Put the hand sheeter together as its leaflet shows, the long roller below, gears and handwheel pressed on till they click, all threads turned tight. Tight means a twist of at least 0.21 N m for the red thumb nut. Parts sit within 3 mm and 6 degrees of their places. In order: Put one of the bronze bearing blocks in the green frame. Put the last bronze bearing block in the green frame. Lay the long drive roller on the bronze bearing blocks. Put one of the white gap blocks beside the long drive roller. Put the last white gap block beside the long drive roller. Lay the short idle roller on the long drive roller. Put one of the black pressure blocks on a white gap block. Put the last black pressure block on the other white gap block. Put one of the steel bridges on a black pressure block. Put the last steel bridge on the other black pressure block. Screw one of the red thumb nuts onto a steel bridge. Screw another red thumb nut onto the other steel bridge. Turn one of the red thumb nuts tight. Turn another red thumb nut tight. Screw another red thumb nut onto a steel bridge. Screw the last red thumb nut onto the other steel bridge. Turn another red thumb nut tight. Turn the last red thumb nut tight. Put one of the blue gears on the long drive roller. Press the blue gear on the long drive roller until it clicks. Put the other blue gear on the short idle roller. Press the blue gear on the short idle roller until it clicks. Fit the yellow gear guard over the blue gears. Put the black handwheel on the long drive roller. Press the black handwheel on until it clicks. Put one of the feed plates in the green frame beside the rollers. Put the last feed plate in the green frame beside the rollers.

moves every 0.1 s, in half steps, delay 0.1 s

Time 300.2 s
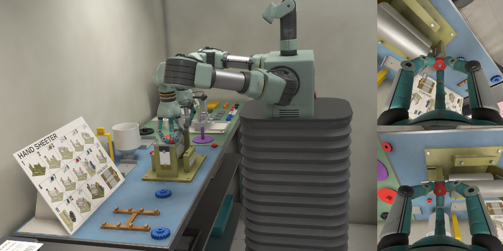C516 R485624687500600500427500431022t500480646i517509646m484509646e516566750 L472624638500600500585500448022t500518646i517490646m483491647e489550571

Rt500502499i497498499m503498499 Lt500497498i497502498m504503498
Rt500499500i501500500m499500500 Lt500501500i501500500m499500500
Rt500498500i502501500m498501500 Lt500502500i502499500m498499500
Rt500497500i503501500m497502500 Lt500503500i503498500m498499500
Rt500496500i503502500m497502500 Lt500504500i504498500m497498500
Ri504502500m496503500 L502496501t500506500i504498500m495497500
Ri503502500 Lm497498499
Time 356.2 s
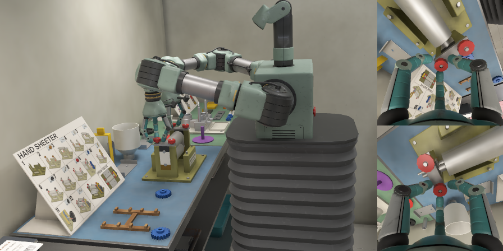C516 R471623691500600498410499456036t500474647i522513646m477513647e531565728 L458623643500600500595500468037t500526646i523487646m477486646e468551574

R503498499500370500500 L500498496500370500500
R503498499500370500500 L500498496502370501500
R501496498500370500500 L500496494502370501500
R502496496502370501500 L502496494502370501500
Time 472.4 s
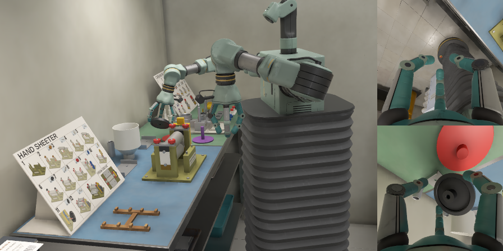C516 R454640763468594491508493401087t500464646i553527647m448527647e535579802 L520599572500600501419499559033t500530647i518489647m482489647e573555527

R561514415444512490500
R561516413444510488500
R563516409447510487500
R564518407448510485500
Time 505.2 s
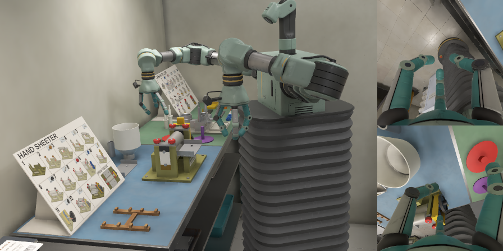C516 R444618721499600499594501535118t500488647i582547640m417547640e502561768 L526598557499600500414500551033t500530647i518489647m482489647e580555519

B522548566
B521545563
B518539554
B514529541
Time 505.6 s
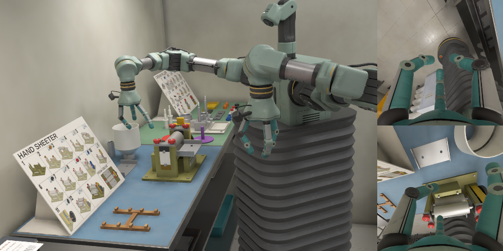C516 R430617667500600501585500553118t500488647i582547640m417547640e478561728 L542599522499600501406499534033t500530647i518489647m482489647e603556498

B508517525
hold
hold
hold
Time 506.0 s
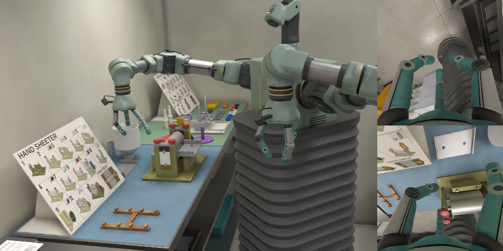C516 R429617652499600500582500558118t500488647i582547640m417547640e471561710 L549599513499600501404499528033t500530647i518489647m482489647e614555490

hold
hold
hold
hold
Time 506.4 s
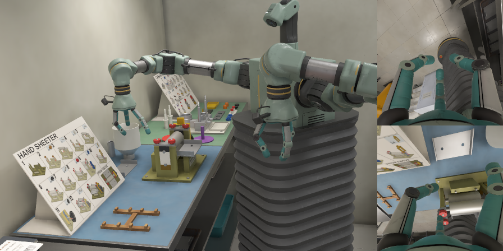C516 R429617653500600500582501558118t500488647i582547640m417547640e471561710 L548599514499600500404499528033t500530647i518489647m482489647e614555490

hold
hold
hold
hold
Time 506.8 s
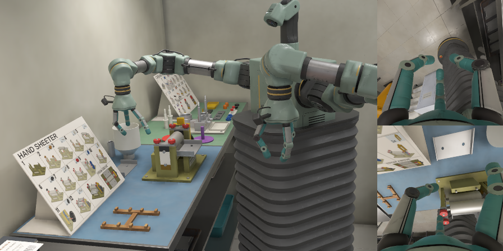C516 R429617653499600500582501558118t500488647i582547640m417547640e471561710 L549599514499600500404499528033t500530647i518489647m482489647e614555490

R491498511500508500500
R478500523500520500500
R463500539500536500500
R455502547500546500500
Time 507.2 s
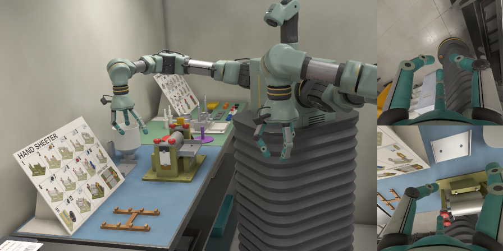C516 R426617655500600500586500551118t500488647i582547640m417547640e471562710 L549599514499600501404499528033t500530647i518489647m482489647e613555490

R452502549500556500500
R452504549500562500500
R452504549500566500500
R452506549500566500500
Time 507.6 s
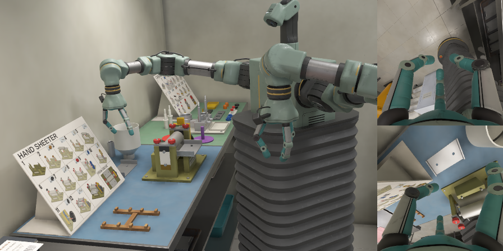C516 R417618664500600500599500517118t500488647i582547640m417547640e471563710 L549599514499600500404499528033t500530647i518489647m482489647e614555490

R453510548500558500500
R457514543500550500500
R467520534502534501500
R479522524501520503500
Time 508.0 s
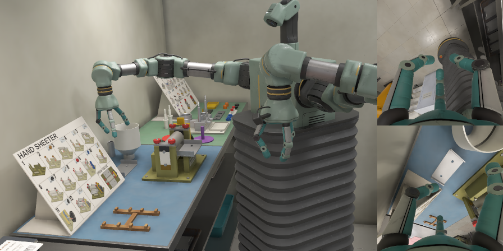C516 R408621672501600499598499480118t500488647i582547640m417547640e469565708 L549599514499600500404499528033t500530647i518489647m482489647e614555490

R491516511501508503500
hold
hold
R504498502500500500500
hold
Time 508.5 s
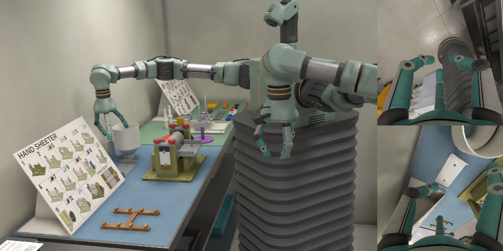C516 R405624674500600500597500475118t500488647i582547640m417547640e469567707 L549599514499600500404499528033t500530647i518489647m482489647e614555490

R502500501
R502514501
R502530501
R504548502
R504558502
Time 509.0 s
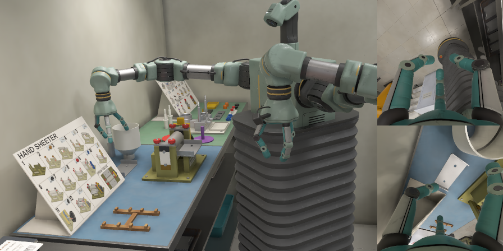C516 R405628675500600500597500475118t500488647i582547640m417547640e469568707 L549599514499600500404499528033t500530647i518489647m482489647e614555490

R504566500
R503566499500502500500
R502568501
R502566501
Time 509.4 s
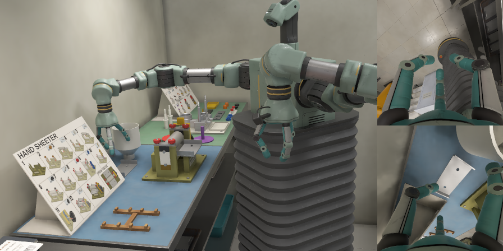C516 R405640674500600500597500474118t500488647i582547640m417547640e468575707 L549599514499600500404499528033t500530647i518489647m482489647e614555490

R504568502
R504566500
R504564502
R502556501
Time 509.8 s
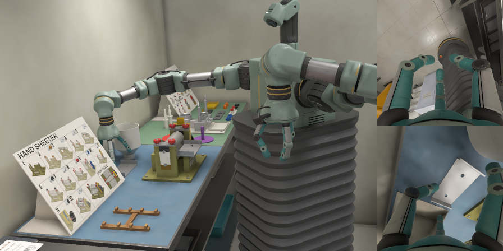C516 R406653674501600500596500474118t500488647i582547640m417547640e468582705 L549599514499600500404499528033t500530647i518489647m482489647e614555490

R502544501
R503530499
R504516502
hold
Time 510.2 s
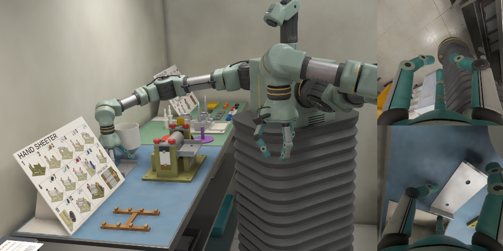C516 R405662674500600500596500474118t500488647i582547640m417547640e468587704 L548599514499600500404499528033t500530647i518489647m482489647e614555490

hold
R504498502t500501499
Rt500500499
Rt500499500i494497504m505497503
Rt500499501i487493507m513493507
hold
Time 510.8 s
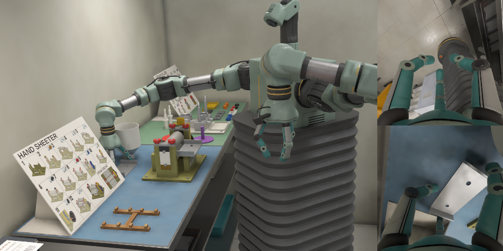C516 R406662674500600500596500474117t500489646i581546641m418547641e468588704 L549599514499600500404499528033t500530647i518489647m482489647e614555490

Rt500502499i485492507m514493506
Rt500501500i480492508m518493507
Ri479493508
Rt500499500m517496506
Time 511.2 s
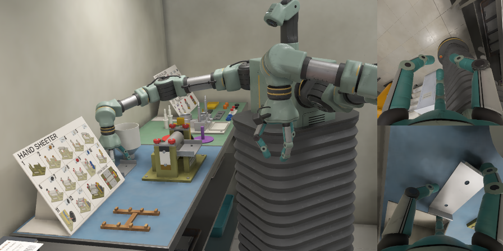C516 R406662674500600500596500474108t500489646i577541644m423541644e468588704 L549599514499600500404499528033t500530647i518489647m482489647e614555490

Ri480495507
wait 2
R502478501
R506454500
R522424500
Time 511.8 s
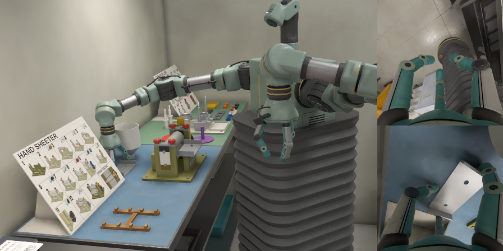C516 R406661674501600501596499474108t500488646i576540645m422541644e468587704 L549599514499600500404499528033t500530647i518489647m482489647e613555490

R543406500
R569406500
R591416500498500499500
R607432498
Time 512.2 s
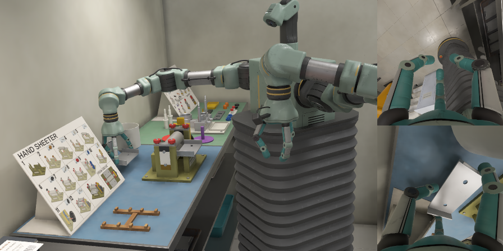C516 R412646674500600500596501474108t500488646i576539645m422540644e471579713 L548599514499600500404499528033t500530647i518489647m482489647e614555490

R611444498
R610458495
R601472496
R577490497
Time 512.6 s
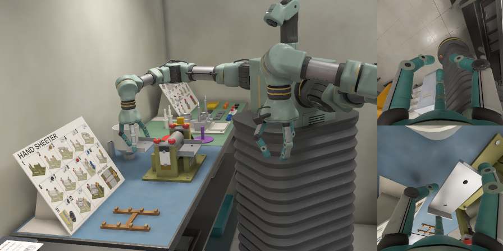C516 R432636674499600500596501474108t500488646i576539645m422540644e478574727 L549599514499600500404499528033t500530647i518489647m482489647e613555490

R550506499
R526510500
hold
hold
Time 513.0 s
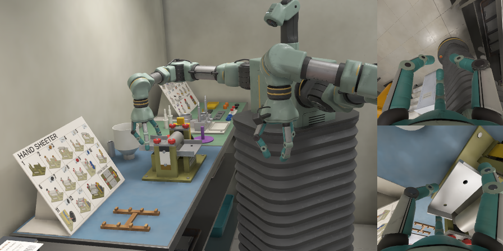C516 R442636673500600500596500474108t500488646i576539645m422540644e482575732 L549599514499600500404499528033t500530647i518489647m482489647e613555490

hold
hold
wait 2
R508498497500500496500
R515500495500502494500
